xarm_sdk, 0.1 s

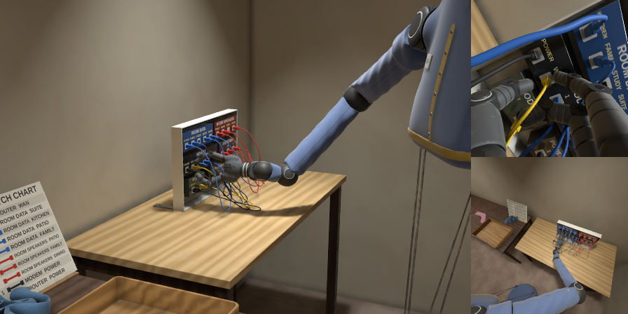R 811 -707 989, 93 -36 -1, -16 -43 89, 10, tips 0 -38 171, 15 15 178, -15 -25 119. Base. Camera 765 1569 1573, -4 -97 -23, -100 4 0
arm.set_servo_cartesian([811.1, -706.5, 988.5, 90.5, -27.6, 68.4])
arm.set_gripper_position(57)
arm.move_thumb(0.0, -37.9, 170.9)
arm.move_index(15.2, 15.0, 178.3)
arm.move_middle(-15.2, -25.2, 118.6)
base.move(0.0, 0.0, 0.0)

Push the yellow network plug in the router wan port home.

arm.set_servo_cartesian([795.0, -689.8, 992.8, 91.3, -27.9, 68.5])
arm.set_gripper_position(55)
arm.move_thumb(0.0, -37.5, 170.8)
arm.move_index(15.2, 15.2, 178.0)
arm.move_middle(-15.2, -25.4, 118.4)
base.move(0.1, 0.2, 0.0)
